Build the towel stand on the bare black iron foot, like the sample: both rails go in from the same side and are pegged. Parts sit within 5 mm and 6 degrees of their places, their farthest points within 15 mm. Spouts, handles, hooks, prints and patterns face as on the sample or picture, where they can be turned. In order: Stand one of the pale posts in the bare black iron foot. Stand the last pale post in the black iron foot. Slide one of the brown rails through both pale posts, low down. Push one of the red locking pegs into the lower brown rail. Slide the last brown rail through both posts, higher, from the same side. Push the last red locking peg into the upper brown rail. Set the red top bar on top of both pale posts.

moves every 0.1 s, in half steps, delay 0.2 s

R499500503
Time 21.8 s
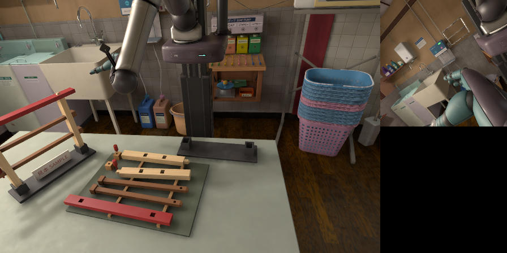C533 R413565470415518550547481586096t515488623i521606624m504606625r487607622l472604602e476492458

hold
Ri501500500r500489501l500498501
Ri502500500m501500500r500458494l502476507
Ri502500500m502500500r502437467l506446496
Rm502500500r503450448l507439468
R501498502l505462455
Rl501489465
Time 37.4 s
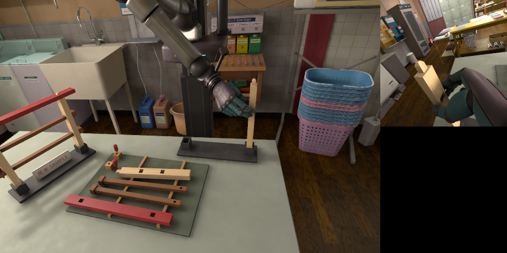C533 R542596418581556482480497402027t518524626i522567626m504566626r490540566l479539560e449503464

Rt498486499i501515500m501516500
Rt498490499
Rt498495499i501506500m502507500
hold
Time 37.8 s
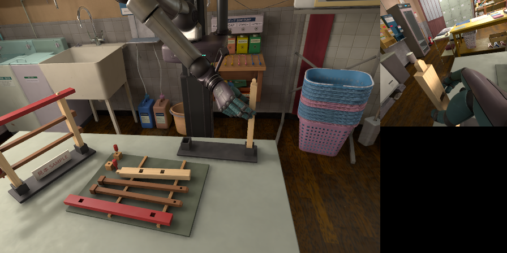C533 R543596418581557482480497402054t517512625i522581626m505581625r490540566l479539560e449503464

Rt499500500i501500500
Ri501500500
hold
R499496503499500503500
R499488503499500507500
R501478502495500518500
R501468502492500532500
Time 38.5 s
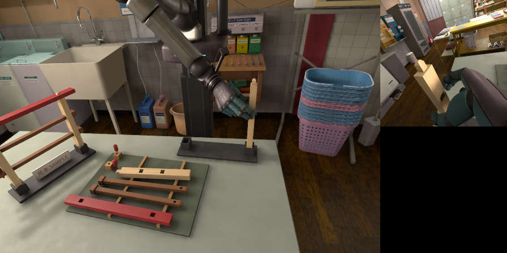C533 R543596418580557482481497402056t516511624i524582626m506582625r490540566l479539560e450502464

R503462503489502544500
R505462502489504553500
R505464502490506557500
R505468502492508556500
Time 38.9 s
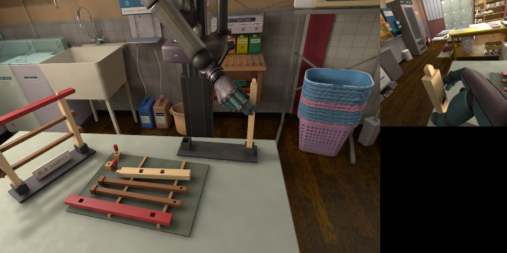C533 R542591418568570479482488402056t516511624i524582626m506582625r490540566l479539560e466485467

R505472502497508552500
R507476501502510545500e602444553
R506478499506510539500
R506482499511510535500
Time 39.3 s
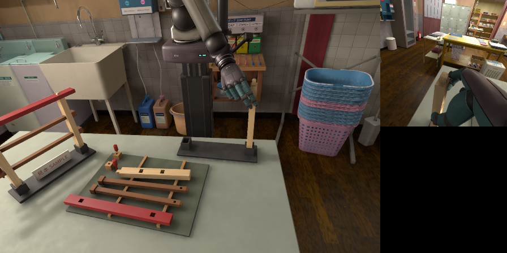C533 R543587417544586474483479404056t516511624i524582626m506582625r490540566l479539560e484473474

R506484499513510529500
R506486499516510526500
R506488499519508522500
R505490498521508522500
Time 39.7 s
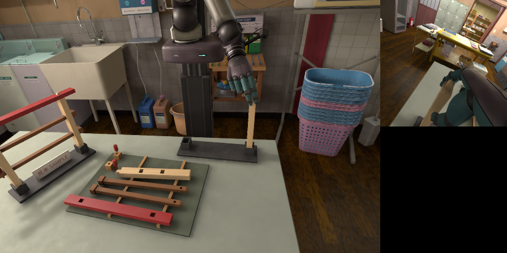C533 R543584417523594476482480404056t516511624i524582626m506582625r490540566l479539560e497466482

R506496499522506519500
R505502498523506518500
R504510498523506516500
R504522498519504513500
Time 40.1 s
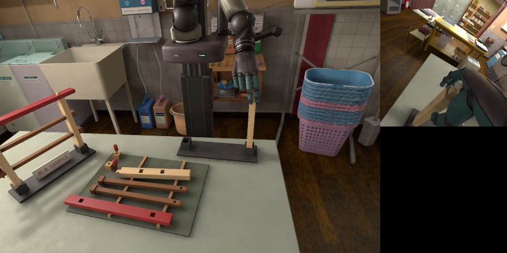C533 R544583417508599488479490403056t516511624i524582626m506582625r490540566l479539560e504464486

R502532499513502510500
R499540498
R497542499503500503500
R498538501
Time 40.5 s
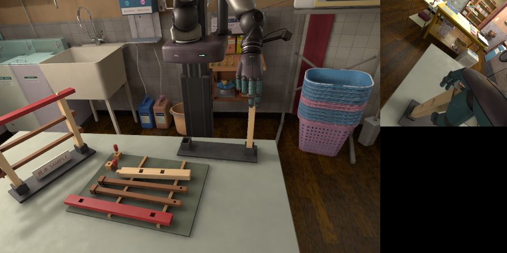C533 R545587416501600498477499403056t516511624i524582626m506582625r490540566l479539560e505467482

R498534501
R498534505
R497530503t499501500
R498522505
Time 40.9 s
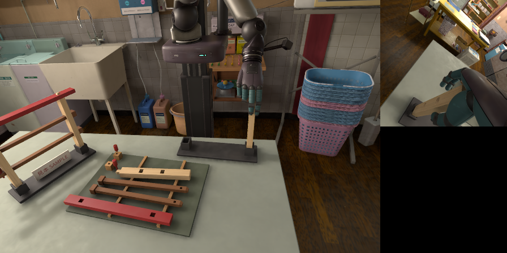C533 R545593416500600500477500403056t516511624i524582626m506582625r490540566l479539560e508470478

R498516505
hold
hold
hold
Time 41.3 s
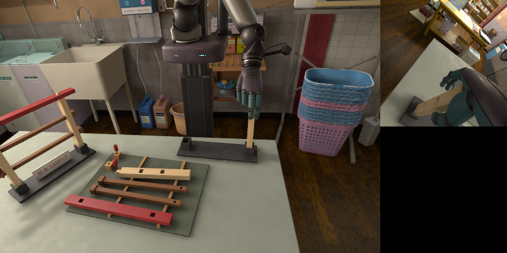C533 R545596416500600500477500403056t515511624i524582626m506582625r490540566l479539560e509472476

hold
R497508503
R497510503
R497518503
R499522503
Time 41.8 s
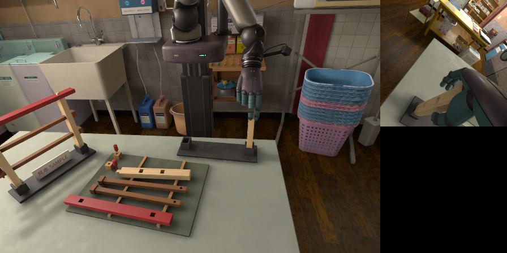C533 R544597416500600500477500403056t515511624i524582626m506582625r490540566l479539560e509473475

R497522503
R497518503
hold
hold
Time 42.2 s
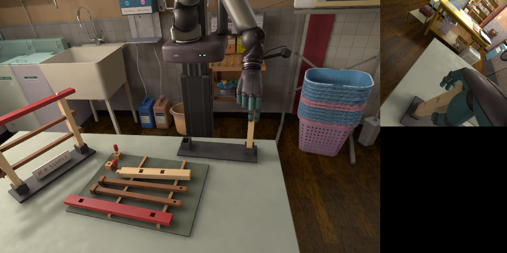C533 R545598416500600499477499403056t515511624i524582626m506582625r490540566l479539560e510474474

R497512503
R497504503
R498482505
R498458505
R499432507
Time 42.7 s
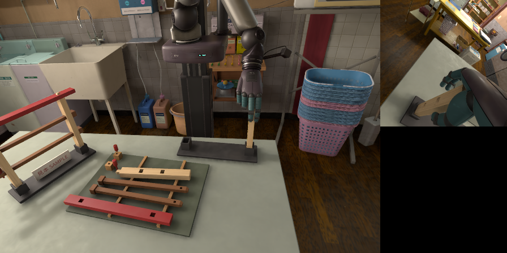C533 R545598416500600500477500403056t515511624i524582626m506582625r490540566l479539560e509473475

R498418510
R498428510
R498448505
R499472503
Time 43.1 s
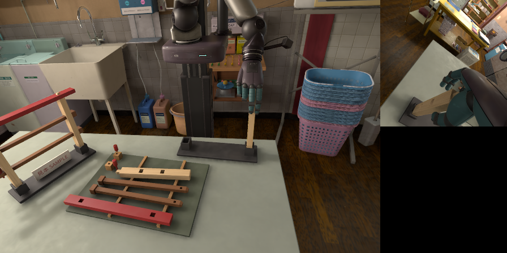C533 R545589416500600500477500403056t515512624i524582626m506582625r490540566l479539560e506469480

hold
hold
hold
R499486503501500497500
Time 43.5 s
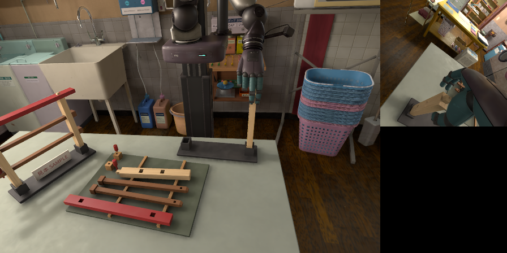C533 R545583417500600500477500403056t515512624i524582626m506582625r490540566l479539560e504465484

R496470502500500496500
R488444497501500488500
R476428491503500483500
R454428481504498474500
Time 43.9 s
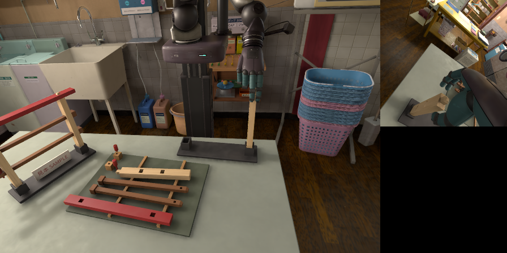C533 R545580417501600500477501403056t515512624i524582626m506582625r490540566l479539560e503465485

R433448473503498468500
R408486466502496466500
R392522463501496469500
R379554464498496475500
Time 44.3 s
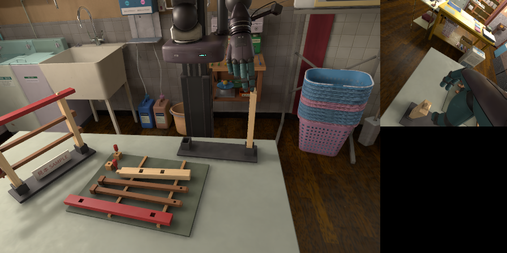C533 R535569412519598503479507403056t515512624i524582626m506582625r490540566l479539560e489459493

R374572468496498480500e450528461
R374580473494498487500
R374584477492496492500
R372584478491496495500
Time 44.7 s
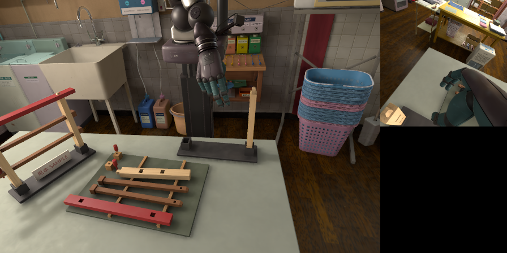C533 R515580406531595502482508402056t515512624i524582626m506582625r490540566l479539560e479464487

R373582480492496497500e484548439
R373580480492498497500e461556441
R369580482493498499500e441564445
R367580482494498501500e433570449
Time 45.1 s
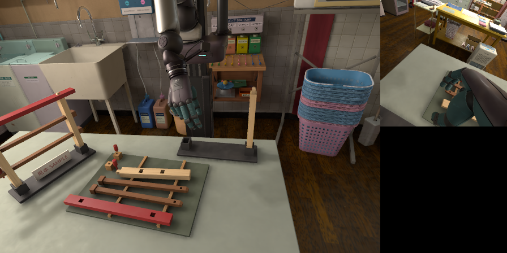C533 R493595401534594499484504401056t515512624i524582626m506582625r490540566l479539560e476472477

R370580483494498501500e426574456
R373582484
R376584487496500500500
R388582489
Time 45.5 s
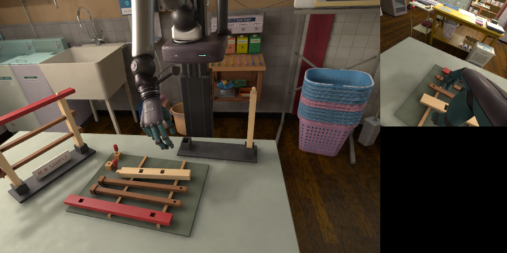C533 R473607398534594496486501401056t515512624i524582626m506582625r490540566l479539560e467481470

R405576492
R434560494
R459542496
R480522500
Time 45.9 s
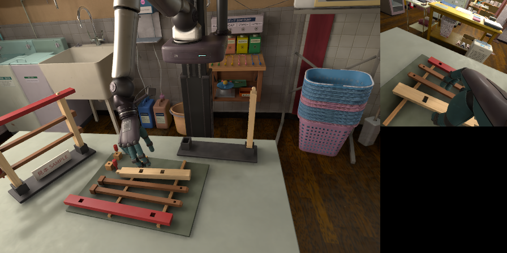C533 R455622396534594495486500401056t515512624i524582626m506582625r490540566l479539560e455495465

R494508501
hold
hold
hold
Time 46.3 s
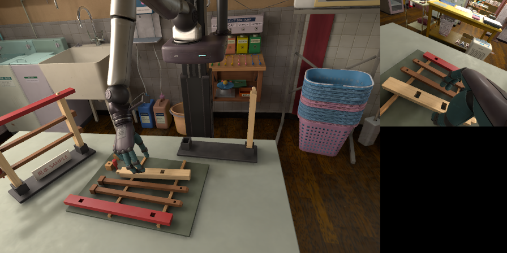C533 R451626396534594495486500401056t515512624i524582626m506582625r490540566l479539560e452501463

hold
hold
R503498501
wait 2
R503502501t500505500i500495500m500495500
R503508501
R504520500i500495500m500495500
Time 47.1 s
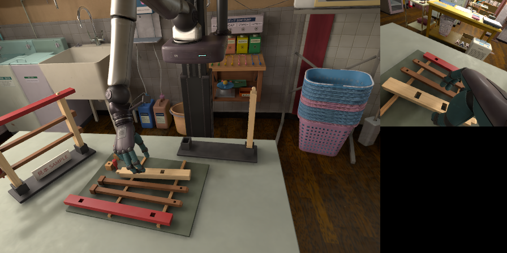C533 R451626395534594495486500401055t515512624i524582626m506582625r490540566l479539560e452501463

R507528501t500504500i500495500m500495500
R507534501i500497500m500498500
R507534501500498500500t501514498i499492499m500494499r500500498l500501498
R507532501t500504499i500497499m500498499r499500500l500500499
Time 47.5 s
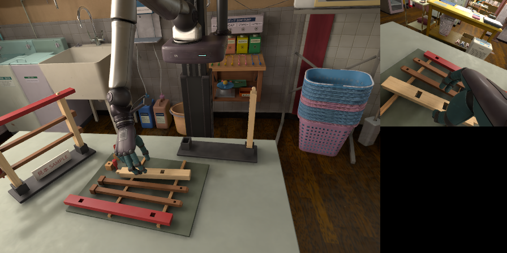C533 R452629395534594495486500401043t515517624i524575626m506575625r490540566l479539560e451504462

R507530501t500499500i500501500m500500501l500500501
R505522502m500502501r500500501l500500501
R503516501t500496501
hold
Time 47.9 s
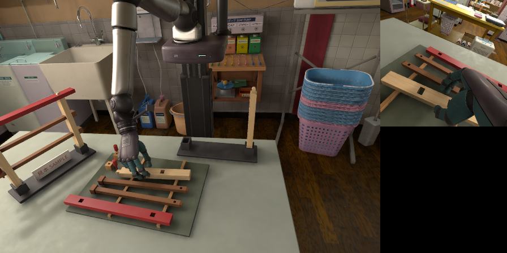C533 R453634395534594495487500401034t515523624i524572625m506573625r490540566l479539559e451508461

hold
R501500502
hold
hold
hold
